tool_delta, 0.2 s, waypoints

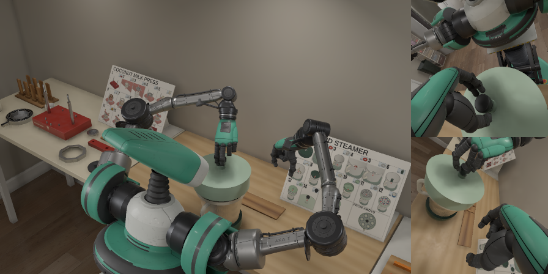R 242 922 1246, 0 100 -1, -60 1 80, 35, tips 15 12 125, 15 81 126, 6 44 74, -10 40 66, -21 39 60. L 40 935 1326, 0 100 1, 15 -1 99, 40, tips 15 -17 124, 24 -71 126, 7 -72 125, -10 -42 57, -22 -41 51. Base. Camera 1234, -1 54 84, 100 2 0

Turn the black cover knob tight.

R500501499500500500499t500500500i500500500m500500499r500500500l500500500 L500501497501500445503t500499500i500496500m500497500r500501507l500501504 B500500500
